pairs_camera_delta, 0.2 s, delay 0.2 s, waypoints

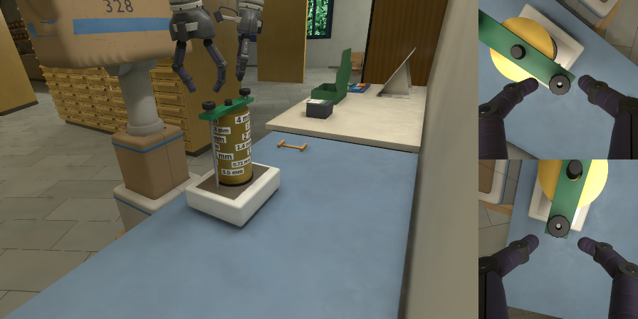R -79 -163 576, 13 79 60, 94 9 -32, 43, tips 0 -30 146, 0 30 146. L 1 -231 699, -17 89 42, -7 -44 90, 44, tips 0 30 146, 0 -30 146. Base. Camera 461, -6 -89 -44

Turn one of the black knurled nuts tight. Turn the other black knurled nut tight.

R: position x=+5 y=-10 z=+8 rotation rx=-10.8 ry=-9.0 rz=-1.5 grip=+1 thumb thumb_x=+0 thumb_y=+0 thumb_z=-1 index index_x=+0 index_y=+0 index_z=+0 | L: position x=+7 y=-5 z=-1 rotation rx=+0.4 ry=+17.2 rz=-2.3 grip=+1 thumb thumb_x=+0 thumb_y=+0 thumb_z=+0 index index_x=+0 index_y=-1 index_z=+0 | base forward=+0 left=+0 turn_left=+0.1
